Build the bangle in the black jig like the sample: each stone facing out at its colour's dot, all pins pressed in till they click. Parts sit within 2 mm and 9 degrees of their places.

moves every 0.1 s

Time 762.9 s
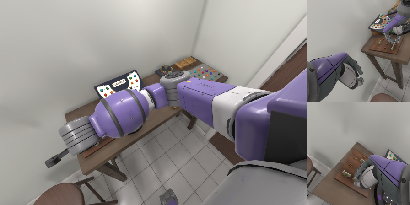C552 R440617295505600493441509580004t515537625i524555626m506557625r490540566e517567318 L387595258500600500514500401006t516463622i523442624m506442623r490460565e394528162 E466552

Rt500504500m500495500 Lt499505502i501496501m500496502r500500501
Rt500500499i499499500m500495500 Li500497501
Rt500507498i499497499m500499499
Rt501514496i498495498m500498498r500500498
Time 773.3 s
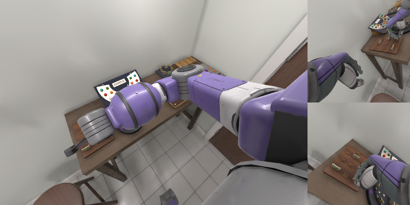C552 R448617301505600494441508580000t515539623i524553625m507553625r490540562e526564323 L387595258500600500514500401014t515468624i523438625m506438625r490460566e394528162 E466552

R500490500r500500497
R501480501500498500500r500500497
R504472506500489500500
R509471513500479499500r500501498
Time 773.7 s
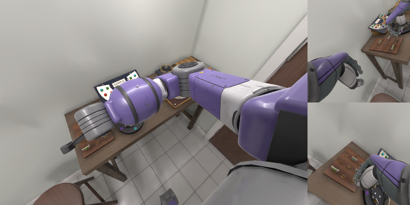C552 R449610301505600494437508577000t515539623i524553625m506553625r490540558e528561325 L387595258500600500514500401014t515468624i523438625m506438625r490460566e394528162 E466552

R512480517499468499500
R513492518499462499500e541474512
R512498517499459499500r500501499e538476509
R511499517499457499500e531478506
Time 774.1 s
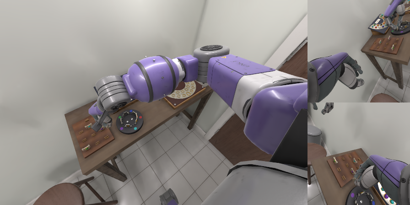C552 R454605309509600497408510537000t515539623i524553625m506553625r490541557e542551330 L387595258500600500514500401014t515468624i523438625m506438625r490460566e394528162 E466552

R511501515499457499500e523482504
R510500515500457500500r499501499e515484503
R510501513500457500500
R510500513500457500500
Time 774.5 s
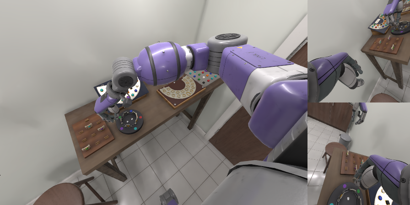C552 R458605315510599503403511478000t515539623i524553625m506553625r489543556e549545331 L387595258500600500514500401014t515468624i523438625m506438625r490460566e394528162 E466552

R511500514500456499500
R511500514500456499500 L500500500
R511500513500456499500
R511500514501456499500
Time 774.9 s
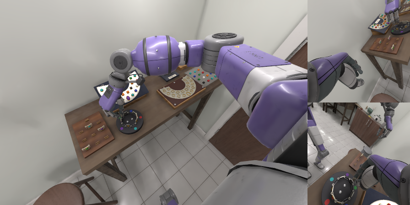C552 R463605321508599509433512426000t515539623i524553625m506553625r489543556e545545331 L387595258500600500514500401014t515468624i523438625m506438625r490460566e394528162 E466552

R512500516501458500500e480498501
R514501518501459500500e480496501
R515507519501465500500
R515512519501471499500
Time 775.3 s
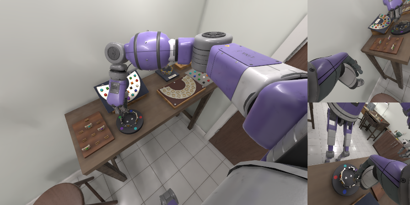C552 R468606328501599512482512402000t515539623i524553625m506553625r489543556e538544332 L387595258500600500514500401014t515468624i523438625m506438625r490460566e394528162 E466552

R510515513501484499500
R504513506501494500500
R501509501
hold
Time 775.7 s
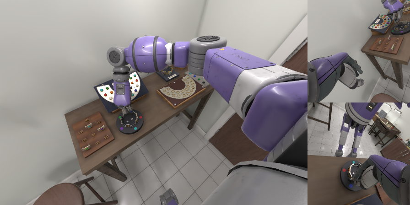C552 R470611331500599513497513401000t515539623i524553625m506553625r489543556e536547331 L387595258500600500514500401014t515468624i523438625m506438625r490460566e394528162 E466552

hold
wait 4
R500500500500499500500
R500501500500498500500
R499502500501497499500
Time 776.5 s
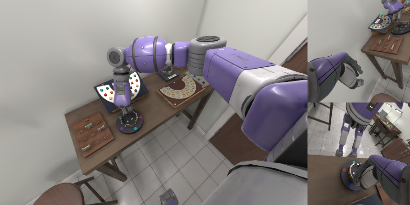C552 R470611331500599513498513401000t515539623i524553625m506553625r489543556e536547331 L387595258500600500514500401014t515468624i523438625m506438625r490460566e394528162 E466552

R499504500
R500504500500500500500
R501504500
R500503500t500511496
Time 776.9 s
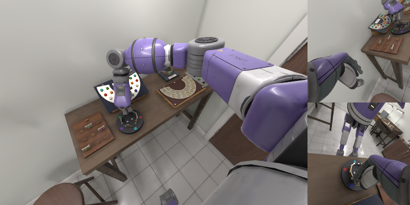C552 R470613331500599514499514401000t515539623i524553625m506553625r489543556e535547331 L387595258500600500514500401014t515468624i523438625m506438625r490460566e394528162 E466552

R500502498
R500501497
R500500497
R500501498
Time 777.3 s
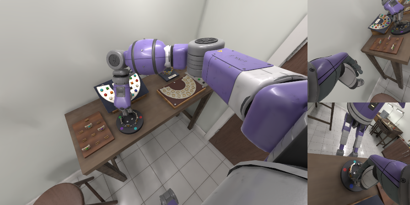C552 R470613330500599514499514401000t515539623i524553625m506553625r489543556e535548331 L387595258500600500514500401014t515468624i523438625m506438625r490460566e394528162 E466552

R500503499
R500504500
R500505500
R500506500
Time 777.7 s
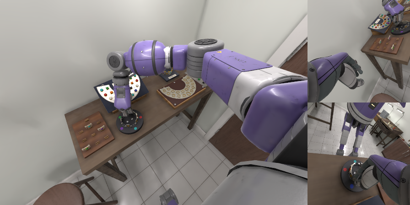C552 R470615330500599514499514401000t515539623i524553625m506553625r489543556e535548330 L387595258500600500514500401014t515468624i523438625m506438625r490460566e394528162 E466552

hold
hold
R500500500
hold
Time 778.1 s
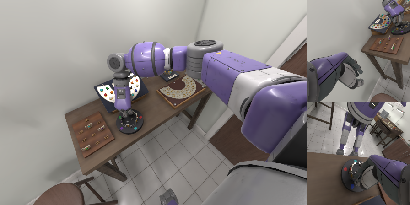C552 R470616330500599513499513401000t515539623i524553625m506553625r489543556e535549330 L387595258500600500514500401014t515468624i523438625m506438625r490460566e394528162 E466552

Rt501509497i499495498
Rt500504499i499498499m500498499
Rt500499500i500501500m500501500
hold
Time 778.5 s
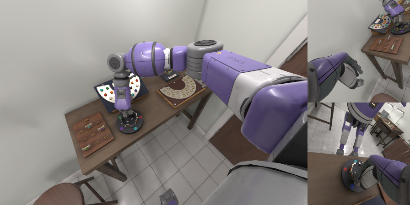C552 R470616330500599514499514401001t514538624i524554625m506554625r489543556e535549330 L387595258500600500514500401014t515468624i523438625m506438625r490460566e394528162 E466552

Rt500499500i500502500m500502500
Rt500498500i500502500m500502500
Rt500496500i500505500m500504500
Ri500505500m500505500r500500501
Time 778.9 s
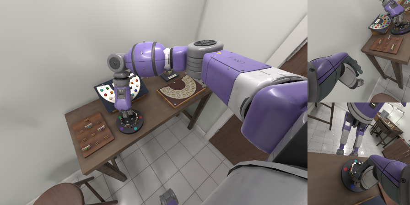C552 R470616330500599514499514401006t514536624i524556625m506557625r489543556e535549330 L387595258500600500514500401014t515468624i523438625m506438625r490460566e394528162 E466552

Ri500505500r500499505
Rm500503500r501497506
R500499500t501499500r501498507 L501500500
R500491500r500499505 L506501504500499500500
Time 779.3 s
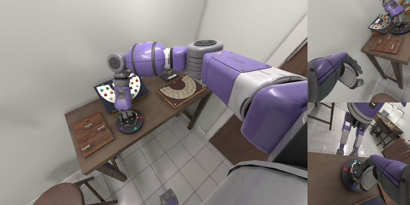C552 R470616330500599514499514401013t514533624i524561625m506561625r490540562e535549330 L387595258500600500514500401014t515468624i523438625m506438625r490460566e394528162 E466552

R500480500r500500504 L514503509
R503466501500507500500t500499501e511482505 L525506517499496500500
R506458503499517500500e521478506 L534508523498492500500
R514461506498527500500e535481504 L541509528498487499500
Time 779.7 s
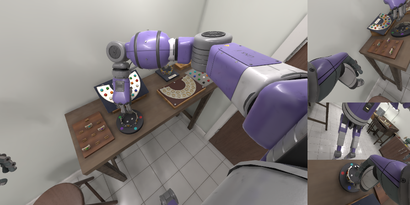C552 R472603331501599514488514402014t515532624i524561625m506562625r490540566e540543332 L396597264500600499520499402014t515468624i523438625m506438625r490460566e392534168 E466552

R522473508497534501500e546489500 L544509530497483499500
R527484510497539501500e554493495 L544509531497480499500
R529493510497540501500e555495490 L543509531497480499500
R529498511497542502500e556495486 L544510531498480499500
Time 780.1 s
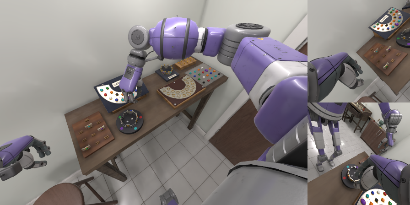C552 R482595334506600508440510420014t515532625i524561625m506562625r490540566e560539331 L414601276503600495544494410015t515468624i523438625m506438625r490460566e388552189 E466552

R528499510498542502500 L544510530498482499500
R528501510498542502500 L540514526498486499500
R527500509499541503500 L532517521498491500500e517525544
R528500509499541503500 L520518512499495500500
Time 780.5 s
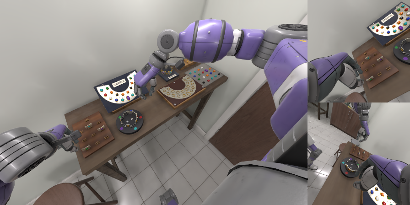C552 R493595338505600502406506467014t515532625i524561625m506562625r490540566e580537323 L430607287505600493561492421015t515468624i523438625m506438625r490460566e394566212 E466552

R529500509499541503500 L509514505
R531500510500540503500 L501509500
R532499511500539502500
R536500512500535502500
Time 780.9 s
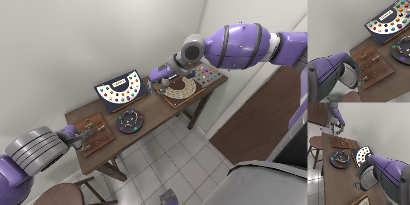C552 R506595342502600500403502524014t515532625i524561625m506562625r490540566e596533311 L432611289505600493563491422015t515468624i523438625m506438625r490460566e396569215 E466552

R536500512500528502500
R530500510500518501500
R520500507500509500500
R510501503
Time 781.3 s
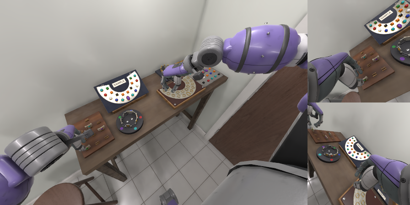C552 R517595346500600500413500550014t515532625i524561625m506562625r490540566e604529303 L432611289505600493562492422015t515468624i523438625m506438625r490460566e396569215 E466552

R504501501
hold
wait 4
Rt500499500i500502501
Rt500492502i500511503m500495496
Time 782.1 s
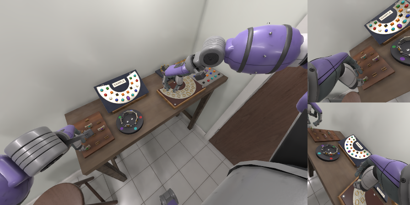C552 R519595346500600500414500550015t515532625i524562625m506562625r490540566e604529302 L432611289505600493562492422015t515468624i523438625m506438625r490460566e396569215 E466552

Rt500477502i498526503m499483480
Rt500465500i493536499m499483464
Rt500465497i493532496m500491460
Rt500476496i494520496m501497473
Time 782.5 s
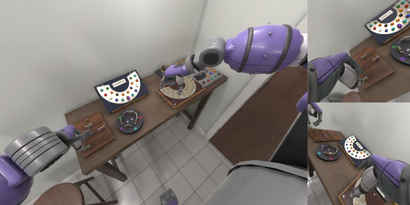C552 R519595346500600500414500550056t515499626i518598626m505544589r490540566e604529303 L432611289505600493562492422015t515468624i523438625m506438625r490460566e396569215 E466552

hold
Rm501499494
Rm500500496
Rt500508501i499496501 L500503500
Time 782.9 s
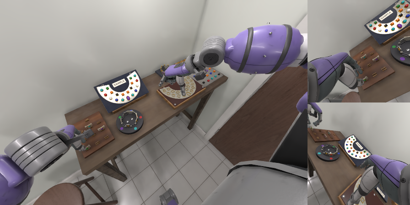C552 R519595346500600500414500550071t515488623i516604624m506543575r490540566e604529303 L432611289505600493562492422015t515468624i523438625m506438625r490460566e396569215 E466552

Rt500511501i499491501 L501508501
Rt500513501i499488501 L501514500499501500500
Rt500511497i500492499 L500516500
Rt500511491 L500514500
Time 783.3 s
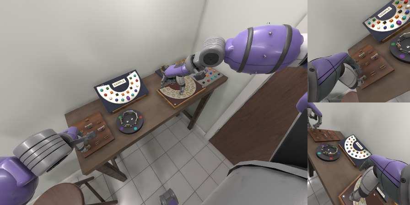C552 R519595346500600500414500550049t515502624i515590626m506543575r490540566e604529302 L432615289505600492562491422015t515468624i523438625m506438625r490460566e397570214 E466552

Rt501513483i500494491 L500507500
Rt501510485i501489483
Rt501510490i501489483
Rt501511497i501491490
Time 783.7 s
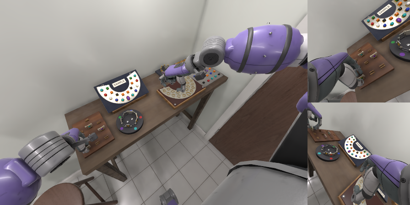C552 R519595346500600500414500550029t516517607i516578610m506543575r490540566e604529303 L432617289505600493562491422015t515468624i523438625m506438625r490460566e397571213 E466552

Rt501511499i501490497
Rt501510500i501489500
Ri501488500
Ri500495500
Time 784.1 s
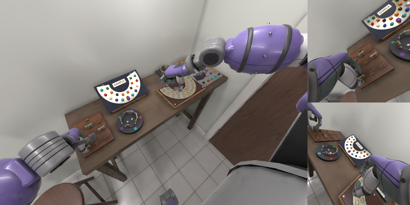C552 R519595346500600500414500550011t517529607i517566608m506543574r490540566e604529303 L432617289505600493562491422015t515468624i523438625m506438625r490460566e397571213 E466552

Rt500503500i501495500
Rt500498499i501496498 Lt500496500i500504500m500504500
Rt499495500i500499500 Lt500495500i500505500m500505500
Rt500501500i500499500 Lt500495500i500505500m500505500
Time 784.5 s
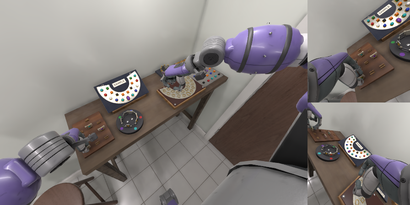C552 R519595346500600500414500550008t517529606i518561607m506543574r490540566e604529303 L432617289505600493562491422009t515465624i524441626m506441626r490460566e397571213 E466552

Lt500495500i500505500m500505500
Lt500496500i500505500m500505500
Rt501505497i501493497m500501499r500500499 Lt500496500i500506500m500506500
Rt500499500i500499500m500501500r500500501 Lt500496499i500502499m500502499
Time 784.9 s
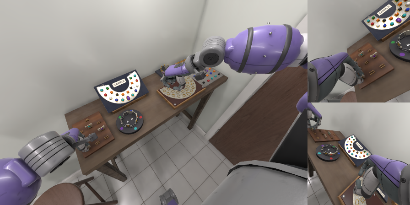C552 R519595346500600500414500550004t518532606i518560607m506543574r490540566e604529303 L432617289505600493562491422001t515462625i524446626m506446626r490460566e397571213 E466552

Rt500502499i500497499r500500499 Lt501490496i499503498m500503497r500500498
Rt500500501i500503501m500500501r500500501 L500501500t502484493i498504497m500504496r500500497
Ri500502501 Lt502485494m499505497
Li499507498m499507497r500500497
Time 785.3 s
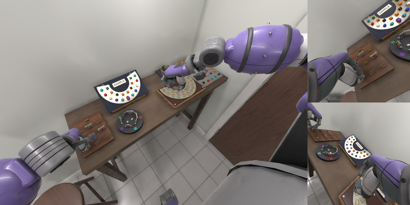C552 R519595346500600500414500550003t518533606i519560607m506544574r490540566e604529303 L432617289505600492562491422000t515460624i523446625m507445625r490460563e397571213 E466552

Lr500500497
L500497500t501488496
L500487500r500499497
L502476503500503500500
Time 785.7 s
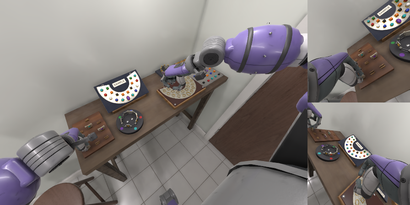C552 R519595346500600500414500550004t518533606i518561608m506544574r490540566e604529302 L433615289505600493562491422000t515460624i524447625m506446625r490460560e397570214 E466552

L508471510500512500500e493485512
L514473517500523499500t502486495r500499498
L517483522499534499500
R500500500 L517494522499540500500
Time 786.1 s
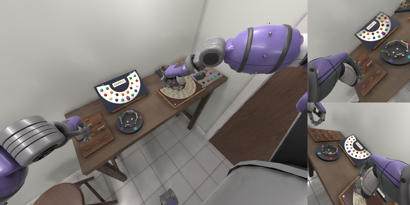C552 R519595346500600500414500550004t518533606i518561608m506544574r490540566e604529303 L437605294503600491537490408000t515460624i524447625m506446625r490458557e395565219 E466552

L516500520500542500500r500499498
L516501518500544499500
L515500518500545499500
L514500517499544500500
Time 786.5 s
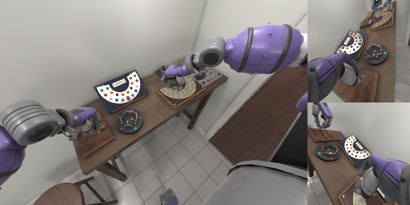C552 R519595346500600500414500550004t518533606i518561608m506544574r490540566e604529303 L443605302497599490478489403000t515460624i524447625m506446625r490457555e394561223 E466552

L513500517499544500500
L513501516500544500500
L513501516500544500500
L514500516500545500500
